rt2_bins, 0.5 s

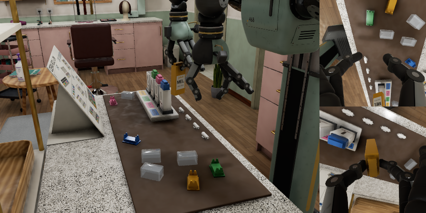R 450 19 994, 1 2 -100, -44 90 1, 17, tips 0 -18 144, 23 87 141, 0 16 146, -23 87 141. L 453 280 975, -1 0 -100, 98 -18 -1, 38, tips 0 29 145, 23 -102 130, 0 -27 147, -23 -100 132. Base. Camera 765 953 1231, -24 -90 -37, -96 26 -3

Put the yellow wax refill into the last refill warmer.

0 131 67 157 129 129 177 250 128 128 128 128 124 131 128 128 128 128 124 130 128 128 128 128 128 128 179 128 128 128 128 128 128 128 128 128 128 128 128 128 128 128
